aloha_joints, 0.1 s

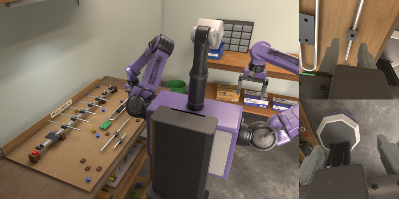R joints 151 51 60 117 -12 -115 95, 380 -189 300, 0 0 -100, 0 -100 0, 94. L joints 143 -9 -42 117 58 -55 -48, 390 445 93, 0 0 -100, 5 -100 0, 34. Torso joints 644. Base. Camera -698 -145 859, 78 35 -52, 40 -92 -1
[2.490, -0.164, -0.733, 2.050, 1.008, -0.952, -0.832, 0.37, 2.632, 0.896, 1.055, 2.041, -0.202, -2.006, 1.661, 1.00, 0.644, 0.000, 0.000, 0.000]

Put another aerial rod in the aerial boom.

[2.469, -0.149, -0.691, 2.066, 1.014, -0.883, -0.898, 0.37, 2.632, 0.896, 1.056, 2.042, -0.202, -2.005, 1.662, 1.00, 0.644, 0.000, 0.000, 0.000]
